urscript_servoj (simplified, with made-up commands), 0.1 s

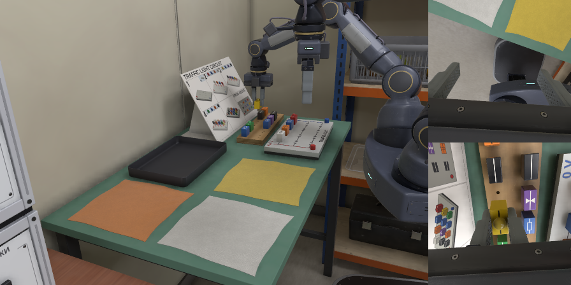R joints 18 41 -7 66 -15 65 83, 547 -442 110, 1 0 -100, -98 19 -1, 21. L joints -30 2 -14 97 -19 86 19, 369 210 323, 0 0 -100, 0 -100 0, 110. Torso joints 495. Base. Camera 390 1112 550, 21 -91 -37, -98 -20 -4
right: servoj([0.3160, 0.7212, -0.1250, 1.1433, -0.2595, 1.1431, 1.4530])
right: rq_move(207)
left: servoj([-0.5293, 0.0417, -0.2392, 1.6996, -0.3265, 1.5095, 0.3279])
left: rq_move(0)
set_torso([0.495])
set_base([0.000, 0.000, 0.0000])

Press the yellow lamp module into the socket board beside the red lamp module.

right: servoj([0.3024, 0.6167, -0.1351, 1.2655, -0.2659, 1.1292, 1.4560])
right: rq_move(255)
